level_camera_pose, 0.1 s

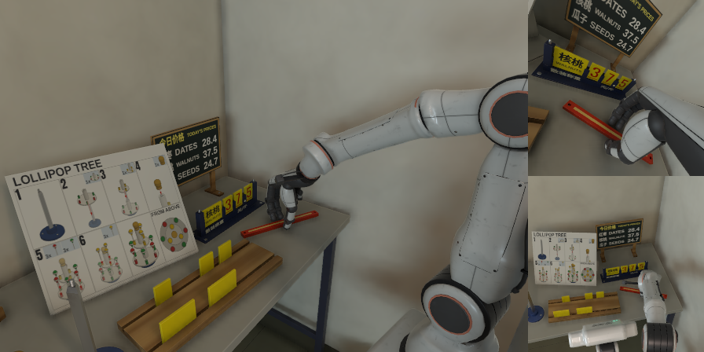R 57 540 882, -2 100 2, -48 -3 88, 33, tips 21 39 177, 34 93 178, 9 93 178, -14 57 94, -30 56 84. Base. Camera 562, 0 41 91, 100 -1 0
R514635470498600502452497588033t500500500i500500500m500500500r500500500l500500500 B500500500

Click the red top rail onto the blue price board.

R514635470498600502452498588032r499500500
